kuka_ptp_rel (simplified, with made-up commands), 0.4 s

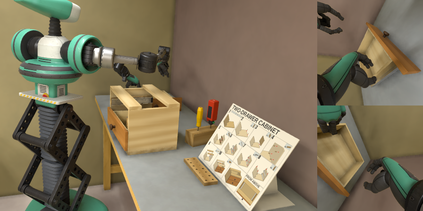R joints 80 59 -72 78 88 -50 -50, 643 -351 248, 40 -28 -87, 56 83 0, 34, tips 15 22 124, 24 72 125, 6 71 126, -10 40 66, -21 39 59. L joints 78 -4 -92 74 34 -69 36, 516 -168 131, 30 30 -90, -71 70 0, 34, tips 15 -22 124, 23 -71 126, 6 -72 125, -10 -40 66, -22 -38 59. Torso joints 325. Base. Camera -1147 -1206 646, 85 43 -30, 46 -89 5

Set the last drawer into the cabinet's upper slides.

R: PTP_REL {A1 1.02, A2 -4.32, A3 -1.43, A4 -4.81, A5 -6.26, A6 -2.41, A7 17.27}
L: PTP_REL {A1 -0.01, A2 0.10, A3 -0.11, A4 0.20, A5 -0.06, A6 -0.02, A7 0.15}
